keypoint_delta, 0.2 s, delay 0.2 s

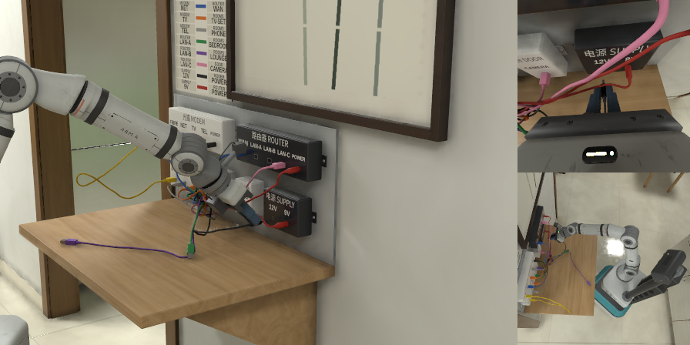R -14 481 1595, 57 72 39, 57 -1 -82, 10. Base. Camera 564, 0 23 97, 100 0 0

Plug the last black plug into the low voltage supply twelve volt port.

R505497504506500491494500508 B500500500
